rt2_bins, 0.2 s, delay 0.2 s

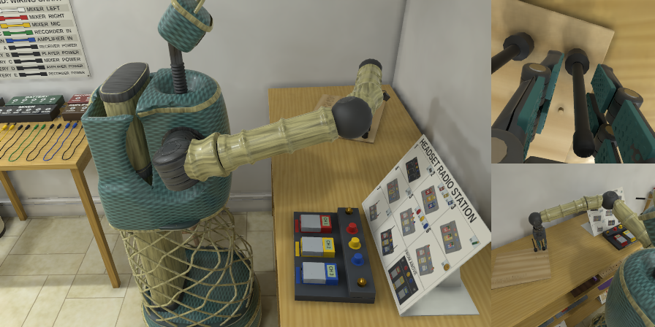R 704 259 64, 0 0 -100, -32 -95 0, 30. Base. Camera 388 -1216 901, -9 82 -57, 100 8 -5

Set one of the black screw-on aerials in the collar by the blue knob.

0 128 128 128 128 128 128 187 128 128 128
